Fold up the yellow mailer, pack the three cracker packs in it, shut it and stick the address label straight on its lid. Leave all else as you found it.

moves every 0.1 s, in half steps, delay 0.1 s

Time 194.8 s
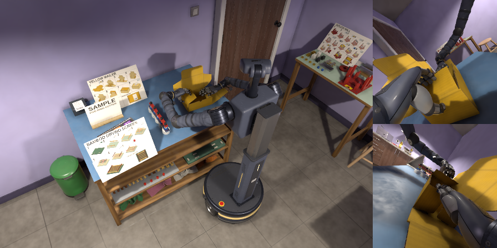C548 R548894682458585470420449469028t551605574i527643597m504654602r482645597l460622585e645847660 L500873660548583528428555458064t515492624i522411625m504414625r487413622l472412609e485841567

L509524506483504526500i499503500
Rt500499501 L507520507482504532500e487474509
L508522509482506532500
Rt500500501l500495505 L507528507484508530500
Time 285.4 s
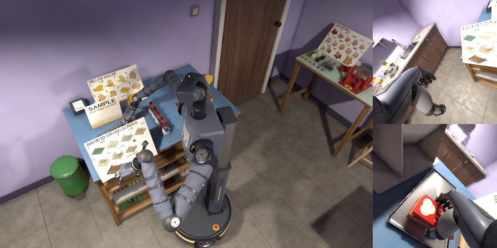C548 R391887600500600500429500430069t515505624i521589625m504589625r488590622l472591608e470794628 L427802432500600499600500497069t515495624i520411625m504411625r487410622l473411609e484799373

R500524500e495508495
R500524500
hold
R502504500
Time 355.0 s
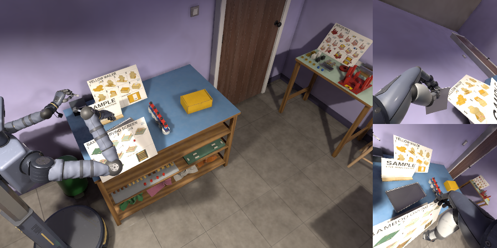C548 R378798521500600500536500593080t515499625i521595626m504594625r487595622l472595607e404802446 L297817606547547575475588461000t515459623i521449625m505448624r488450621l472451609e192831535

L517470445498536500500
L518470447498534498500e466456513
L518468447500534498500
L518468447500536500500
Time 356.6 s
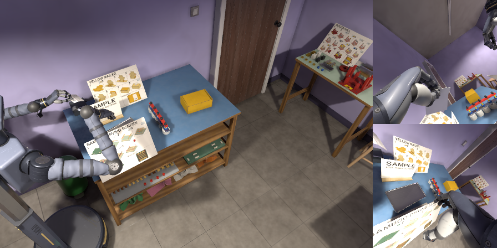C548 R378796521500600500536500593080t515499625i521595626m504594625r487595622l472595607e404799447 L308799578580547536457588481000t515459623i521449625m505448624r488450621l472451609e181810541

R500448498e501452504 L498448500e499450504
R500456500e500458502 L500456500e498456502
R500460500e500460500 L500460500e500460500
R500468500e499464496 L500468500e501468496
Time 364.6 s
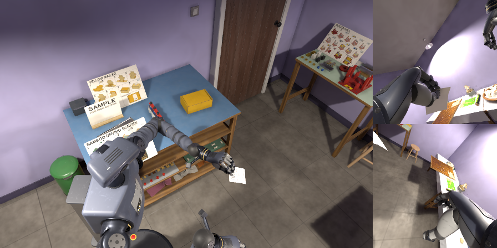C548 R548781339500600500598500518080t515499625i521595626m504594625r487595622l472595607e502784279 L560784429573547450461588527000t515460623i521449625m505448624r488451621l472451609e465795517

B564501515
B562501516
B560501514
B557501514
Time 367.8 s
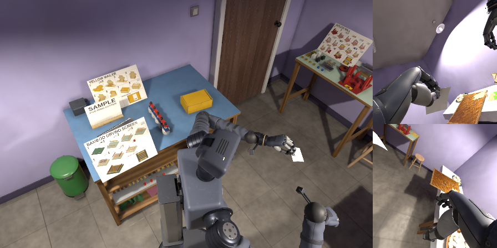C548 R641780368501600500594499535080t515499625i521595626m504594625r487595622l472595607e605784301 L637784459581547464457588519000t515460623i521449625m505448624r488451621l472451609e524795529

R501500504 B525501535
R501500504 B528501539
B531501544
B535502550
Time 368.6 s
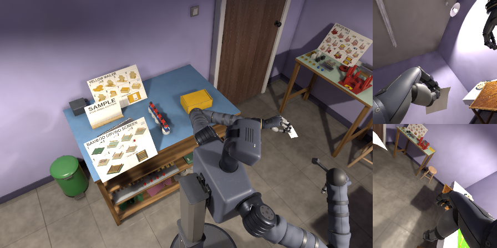C548 R669781411500600500581500558080t515499625i521595626m504594625r487595622l472595607e650784336 L641784498587547487454588507000t515460623i521449625m505448624r488451621l472451609e514795536

L498500502 B549503572
B551504574
B553504576
B555504578
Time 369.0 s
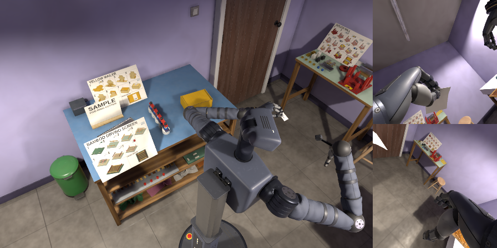C548 R683781457500600500565500576080t515499625i521595626m504594625r487595622l472595607e687784385 L635784534588547508453588496000t515460623i521449625m505448624r488451621l472451609e501795540

B556504579
B557505582
L496500501 B558505584
B559505583
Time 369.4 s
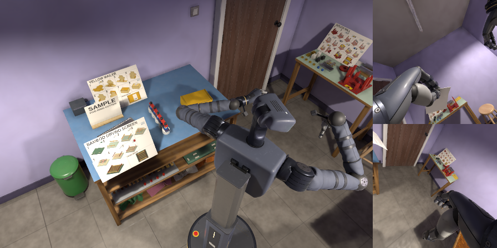C548 R687781500500600500547500588080t515499625i521595626m504594625r487595622l472595607e704784423 L623784564584547527455588486000t515460623i521449625m505448624r488451621l472451609e493795541

B559505583
R496500501 B559505584
B558505583
B558505582
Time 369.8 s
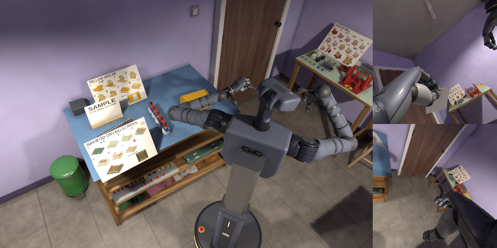C548 R676781556500600500519500598080t515499625i521595626m504594625r487595622l472595607e715784495 L597784600572547550461588473000t515460623i521449625m505448624r488451621l472451609e477795539

B557505581
B555505579
B554505576
B552504573
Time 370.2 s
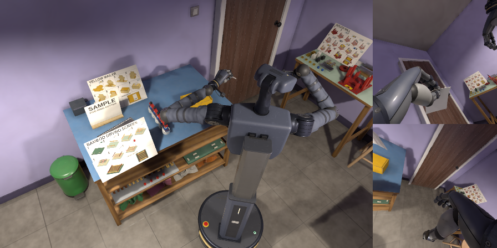C548 R655781600500600500494500600080t515499625i521595626m504594625r487595622l472595607e708784550 L567784622558547567469588464000t515460623i521449625m505448624r488451621l472451609e467795533

B550504570
B548504568
B546504564
B543503558
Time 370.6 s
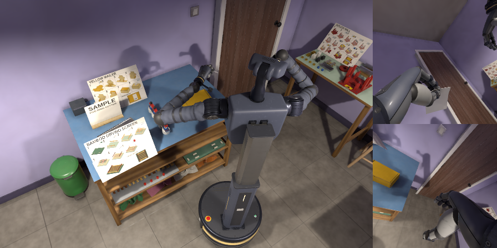C548 R627781633500600500472500596080t515499625i521595626m504594625r487595622l472595607e690784595 L536784635541547578478588458000t515460623i521449625m505448624r488451621l472451609e459795527

R500498498 B540503553
L502498498 B536503549
B533502544
R501498496 B530502537
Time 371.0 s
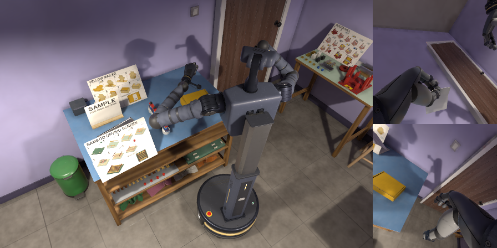C548 R600781655500600500455500589080t515499625i521595626m504594625r487595622l472595607e671784627 L511784641527547584485588455000t515460623i521449625m505448624r488451621l472451609e454795521

B526502533
L502500500 B522501528
R504498497 B519501521
B515501517
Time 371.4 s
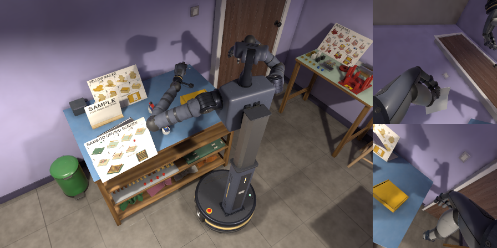C548 R582781666500600500446500584080t515499625i521595626m504594625r487595622l472595607e656784645 L494784643518547586490588454000t515460623i521449625m505448624r488451621l472451609e451795517

R505500497 L504498499 B511501513
R504500497 B506501508
hold
hold
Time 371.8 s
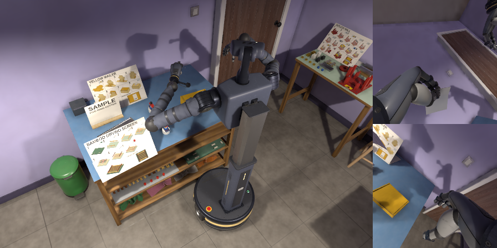C548 R576781670500600500443500582080t515499625i521595626m504594625r487595622l472595607e653784649 L489784644515547587492588454000t515460623i521449625m505448624r488451621l472451609e450795517

hold
hold
hold
hold
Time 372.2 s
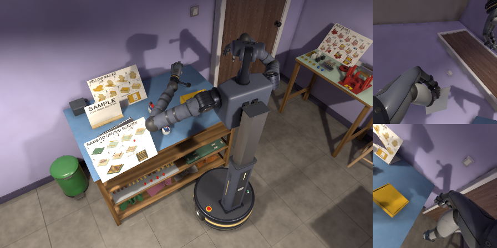C548 R577780669500600500443500582080t515499625i521595626m504594625r487595622l472595607e652784649 L490784643515547587492588454000t515460623i521449625m505448624r488451621l472451609e450795517

hold
hold
hold
R487532505502484500500e521502492 L520542506502500502500 B500500500
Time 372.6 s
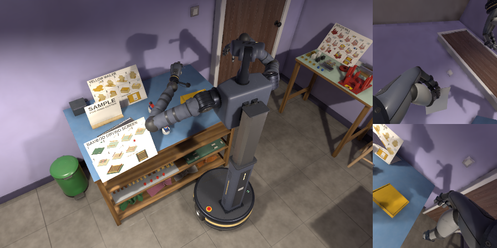C548 R576781669500600500443500582080t515499625i521595626m504594625r487595622l472595607e652784649 L489784643515547587492588454000t515460623i521449625m505448624r488451621l472451609e450795517

R472566512502468500500e531514483 L536584515505500503500
R470580514502462500500e525526481 L543600522507500503500
R470580514504462499500e510540480 L545600521507500503500
R470580514504462499500e498548480 L545600519505500503500
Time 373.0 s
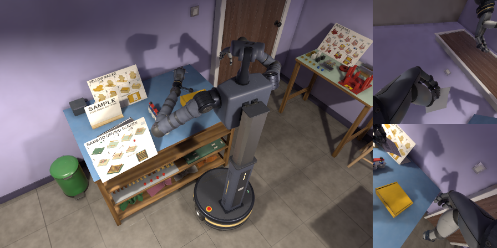C548 R571794671501600502426499567080t515499625i521595626m504594625r487595622l472595607e657789646 L497801646514544589490590457000t515459623i521449625m505448624r488451621l472451609e466818519

R468578513504462501500 L544598515505500503500
R468578511504462501500 L544598515507500503500
R468578511504462499500 L544600517507500503500
R468578515504462499500 L545600519505500503500
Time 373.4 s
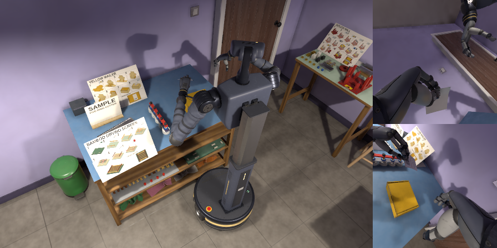C548 R564809674500600504411498546080t515499625i521595626m504594625r487595622l472595607e656796643 L505820650513541590488591461000t515459623i521449625m505448624r488451621l472451609e488834519

R468578515502462500500 L543598520505500503500
R468578513502464500500 L541598520505500503500
R468576513504464501500 L542598518505500503500
R468576513504462501500 L542598518505502503500
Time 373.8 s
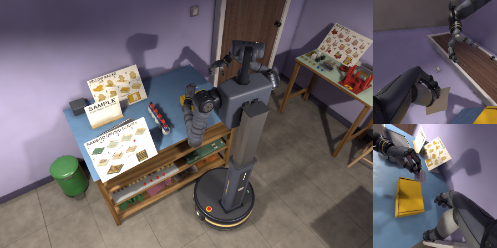C548 R557828677500600506401499516080t515499625i521595626m504594625r487595622l472595607e649802641 L516844655512537592486593465000t515460623i521449625m505448624r488451621l472451609e521842527

R470576512504462499500 L540590516505502503500e544500544
R468578513504462499500 L525554511502500502500e518498527
R468578513504462499500 L507518505e502500508
R468576511504462499500 Le496500501
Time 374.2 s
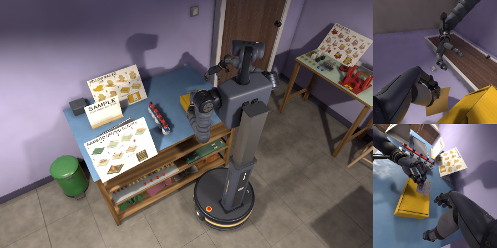C548 R550846680498600508401499487080t515499625i521595626m504594625r487595622l472595607e639806641 L523859658512534593484593468000t515460623i521449625m505448624r488451621l472451609e527842533

R469570510504464499500
R481542506504478501500
hold
R504500499500500500500
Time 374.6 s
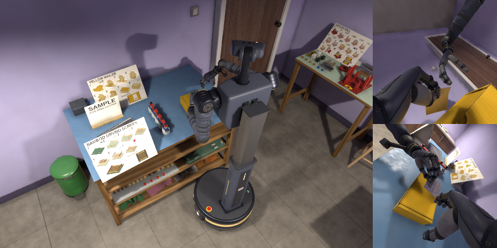C548 R544857682497599510406500467080t515499625i521595626m504594625r487595622l472595607e631808642 L522859657512535593484593467000t515460623i521449625m505448624r488451621l472451609e526842533

hold
hold
L498502498507504486500e493500507
L496502499513506473500e487500517
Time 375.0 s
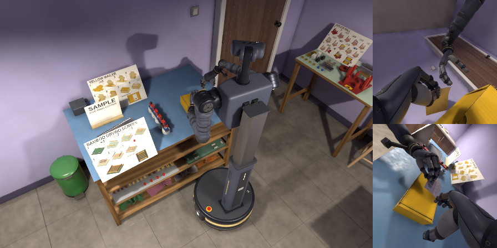C548 R545857682496599510406500467080t515499625i521595626m504594625r487595622l472595607e631808642 L522859657513534593485594468000t515460623i521449625m505448624r488451621l472451609e526842533

L496502499514506469500e484498522
R500500502 L498502498514506469500
L498502498514508469500e485498526
L500504500510508471500e481498524
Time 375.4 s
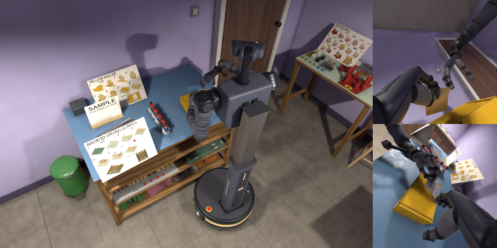C548 R545858682497599510406500467080t515499625i521595626m504594625r487595622l472595607e631808642 L522859657523521595504597477000t515460623i521449625m505448624r488451621l472451609e524842537

L498518498498504478500
L501530496485500485500
L504536491477500488500
L506532489473500487500
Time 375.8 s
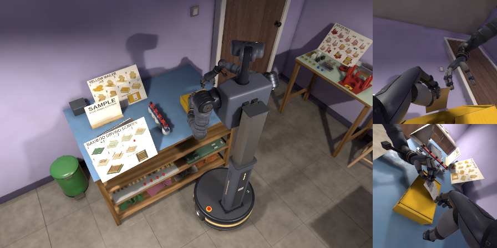C548 R545858682497599510406500467080t515499625i521595626m504594625r487595622l472595607e631808642 L522864656529519594521594474000t515460623i521449625m505448624r488451621l472451609e522842538

L504526491469500488500
R495502497 L500518498469500488500
R469510486 L497510505469500486500
R443520473 L495506507471500488500
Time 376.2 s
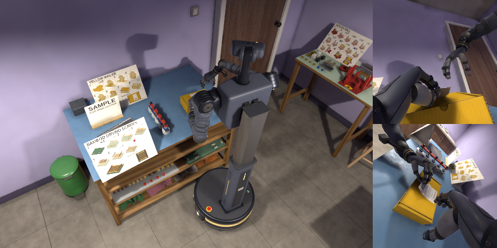C548 R545858682496599510406500467080t515499625i521595626m504594625r487595622l472595607e631808642 L523869655532535588529585456000t515459623i521449625m505448624r488451621l472451609e522842532

R430522467 L497502505482500491500
R432524469 Li499506498m499503499r500502499
R448534476
R468544484
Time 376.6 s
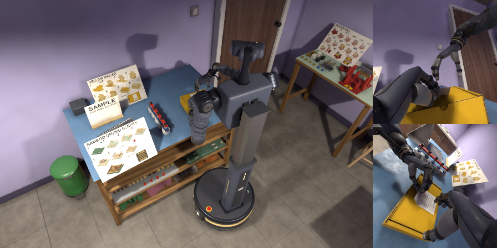C548 R530863675497600509406500467080t515499625i521595626m504594625r487595622l472595607e618811639 L523870656534544583534576445000t516459623i521449625m504448625r487450621l472451609e519842529

R486544493
R496538499
R500532500
R500526500
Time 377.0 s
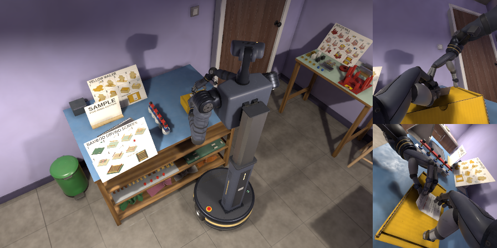C548 R527871674497600509406500467080t515499625i521595626m504594625r487595622l472595607e615813637 L523870656534544583534576445000t516459623i521448625m503448625r487451621l472451609e519842529

R502522500
R502520500
Lt501491497i500507498r501504498
Ri500500499 L498500502
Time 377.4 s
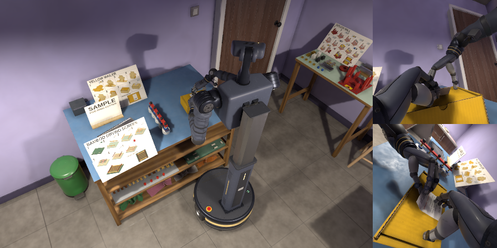C548 R526873674495599509406498467080t515498624i521594626m504594625r487595622l472595607e614813636 L523870656534544583534576445000t516460623i521449625m503448625r487450622l472451609e519842530

Lt501493498i499505498m501502499r501503499
R504522501 Lt500497499i499501499m500501500r500501500
R504522501t501502500 Lt500501500i499499500m500499500r500499500l500499500
L498498502t500502500i500497500m499498500r500497500l500497500
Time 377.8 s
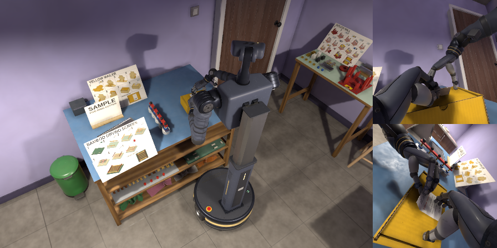C548 R526873674495599510406499467081t515498624i521594625m504594625r487595622l472595607e614813636 L523870656534544583534576445000t515460623i521449625m504448625r487450622l472451609e519842530

R504524501t501503500 L498496502t500503500i500496500m500496500r500496500l500496500
Ri500501501 L499496504t501504500i500495500m500495500r500495500l500495500
L498496502t501509500i500490500m500490500r500490500l499487500
Rt501504501 Lt502510500i500491500r501492499l500489500
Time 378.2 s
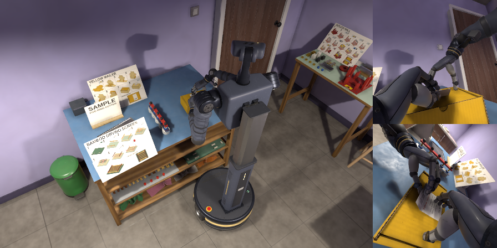C548 R526873674495599510406498467081t515498624i521594625m504594625r487595622l472595607e614813636 L523869656534544583534576445005t514464624i521445625m503444625r487446622l472447609e519842529

L500500500t502509500m500494500r500491500l500492500
L500500498t503506500m501498500r500495500l501495500
L500500498t504504500
Rt500504500 Lt505502500
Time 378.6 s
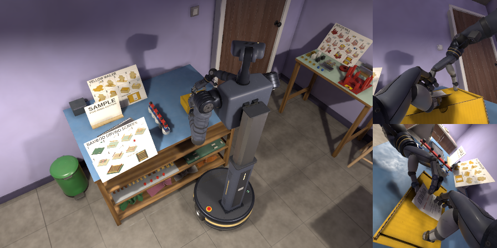C548 R526873674495599509406498467081t515498624i521594626m504594625r487595622l472595607e614813636 L523869655534544583534577445024t512475624i521436625m503436625r487436621l472435609e519842529

R504524499 L500502498t505500500
Rt500505500
Rt500505501 Lt505499500
Lt505499500
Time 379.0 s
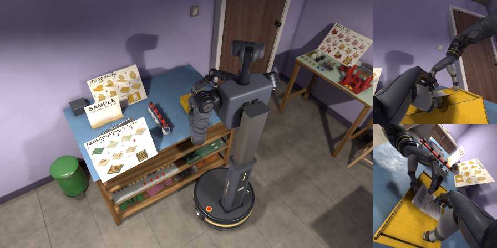C548 R526873674495599509406498467081t515498624i521594625m504594625r487595622l472595607e614813636 L523869655534544583534577445025t514476624i521436625m504436625r487435621l473433609e519842529

L501502496t505498501
L504502489t505498501
L505500487t505498501
L507500484
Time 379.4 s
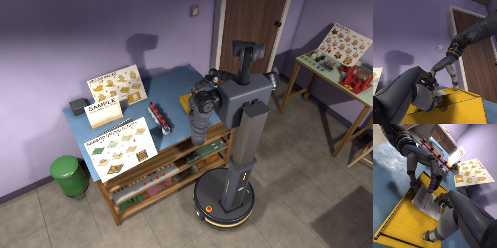C548 R526873674495599509406498467081t515498624i521594626m504594625r487595622l472595607e614813637 L523869654534544583534577445023t514474625i521436625m504436625r487435621l473433609e519842528

Rt500506501 L510500480t506499500
L509500476
L509500474t502499499
Ri499498500 L508502480t497498499
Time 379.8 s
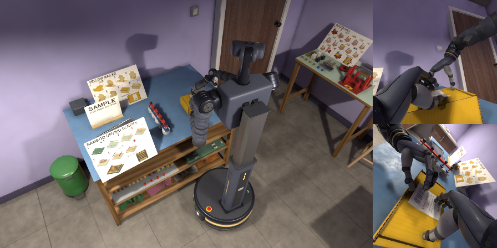C548 R526873673495599510406499467081t515499624i521596625m504595625r487595622l472595607e614813636 L526868649534544583534577445021t519472625i521436625m504436625r487435621l473433609e521842522

L504504491
Ri500497500 Lt497499500
hold
Ri500496501m499500501
hold
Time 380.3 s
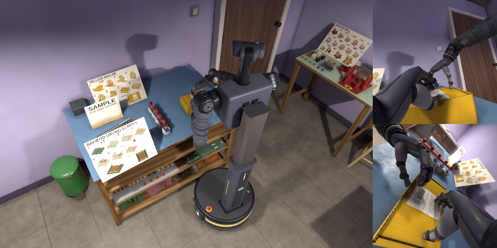C548 R526873673495599510406499467081t515499624i521596625m504594625r487595622l472595607e614813636 L527868647534544583534576445020t515471624i521436625m504436625r487435621l473433609e521842520

hold
Ri500495501 L497504505
Rt500506501 L497506507
hold
Rt500507500i500495500
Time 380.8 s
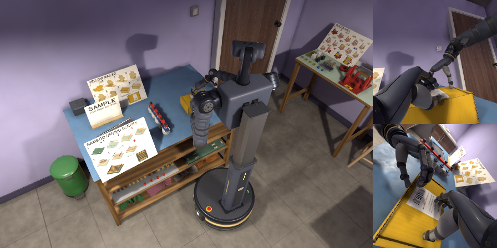C548 R526873673495599510406499467081t515499625i521596625m504594625r487595622l472595607e614813636 L527869647534544583534576445020t515471624i521436625m504436625r487435621l473433609e521842521

hold
Ri500494500m500500501
hold
Le484498499
Le467498499
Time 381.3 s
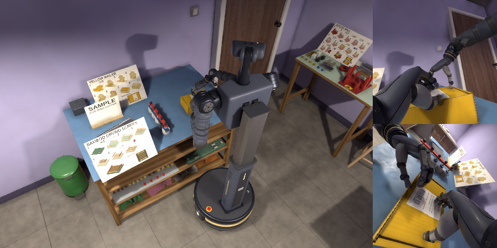C548 R526873673495599510406498467080t515499624i521594625m504594625r487595622l472595607e614813636 L527869647534544583534576445020t515471624i521436625m504436625r487435621l473433609e521842521

Rt501507501i501496501 Le463498499
L497502505e464496501
Rt501508501 Le464496503
Le464496503
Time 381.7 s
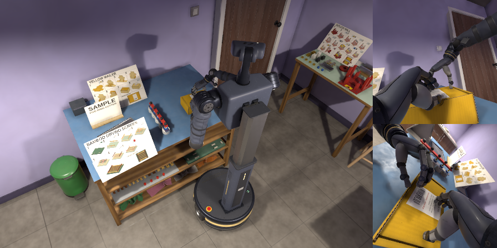C548 R526873673495599510406498467080t515499624i521593625m504595625r487595622l472595607e614813636 L527869647534544583534576445020t515471624i521436625m504436625r487435621l473433609e514842521

Ri500497501 Le464494505
Le463492508
Rt500507501m499499500 Le461492508
Le461492510
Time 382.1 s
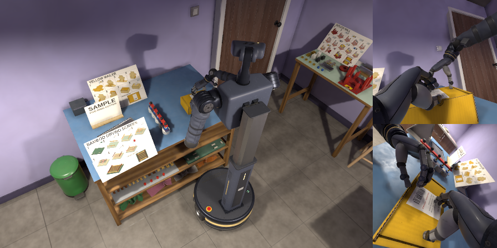C548 R526873674495599510406498467080t515500624i521594626m504595626r487595622l472595607e614813636 L527869647534544583534576445020t515471624i521436625m504436625r487435621l473433609e504840522

Le460490512
Ri501498500 Le458488515
Rt500507501 Le459486519
Le457484521
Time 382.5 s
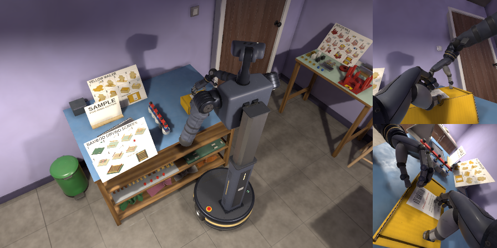C548 R526873674495599510406498467079t515500624i521594626m504594625r487595622l472595607e614813636 L527869647534544583534576445020t515471624i521436625m504436625r487435621l473433609e497838525

Le456482525
Le457480527
Le457478531
Rt500506501 Le458476535
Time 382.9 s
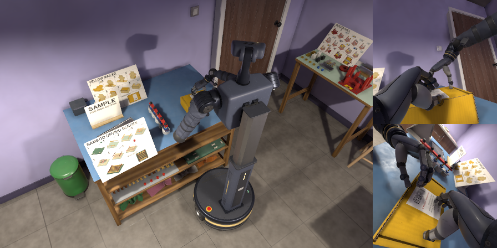C548 R526873674495599510405499467079t515500625i521594625m504594625r487595622l472595607e614813636 L527869647534544583534576445020t515471624i521436625m504436625r487435621l473433609e486833531

Le459474539
Le463472540
R504512499502498491500i500499501 L504502499495494505500e482486520
R505492495505494485500 L513504491489484515500
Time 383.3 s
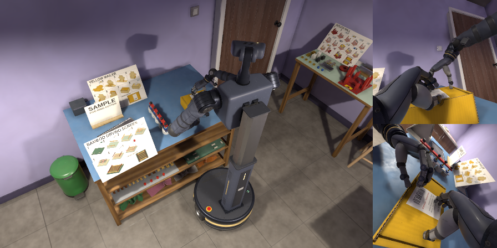C548 R526873674495599510405499467079t515500625i521594625m504594625r487595622l472595607e614813636 L526869647534544583534577445020t515471624i521436625m504436625r487435621l473433609e479829538

R514486477503494485500t500499500i501499501 L521504481486478519500
R524490450503496493500t500495499 L524498479486476521500
R527504452i500501499 L526498476486476523500e538522478
R516522476 L524500479486476523500e540520486
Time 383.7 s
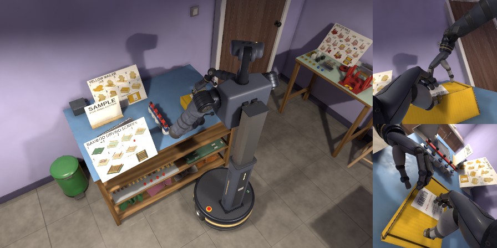C548 R530871667502599513407507464076t515502625i522593626m503594625r487595622l472595607e620814636 L530870644513557582533575443020t515471624i521436625m504436625r487435621l473433609e486833532

R502524498t500498500 L523504483484476522500
R498520502t500499500 L519506484484476522500
R500510502i500502500m501501500 L517506484484476522500
R502496502i500503500 L519506484484476522500
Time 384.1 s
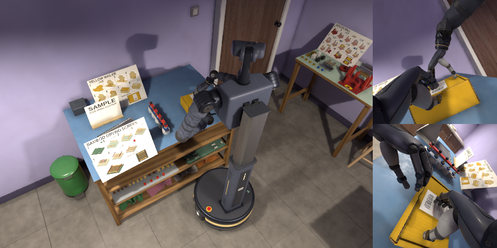C548 R530872665500599512407505464078t515499625i521592625m503594625r487595622l472595607e621815636 L534871639488566575531574440020t515471624i521436625m504436625r487435621l473433609e497838530

R509490486i500503500 L518514488488478519500
R519492461e535502499 L513532493491484514500
R520506457i500500501 L506556499494490509500
R510522478i500499500 L499582506
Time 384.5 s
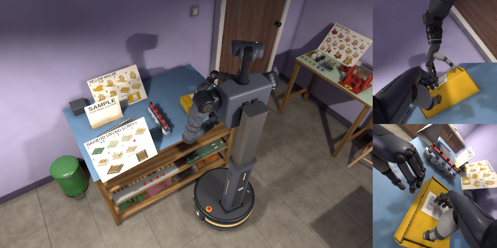C548 R533871662502599512407507464080t515499625i521595625m504595625r487595622l472595607e625815636 L536875636471569566531572438020t515471624i521436625m504436625r487435621l473433609e505840530

R501524496 L496570509e518502527
L495532507e503500516
L497508505
Rm499500500
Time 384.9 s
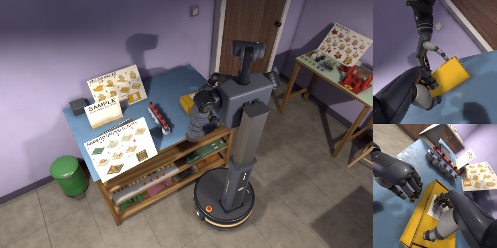C548 R534872658500599512407505464080t515499625i521594625m505594625r487595622l472595607e627816634 L536887637468569565530572438020t515471624i521436625m504436625r487435621l473433609e509841535

L498500500
hold
hold
Rm500501500
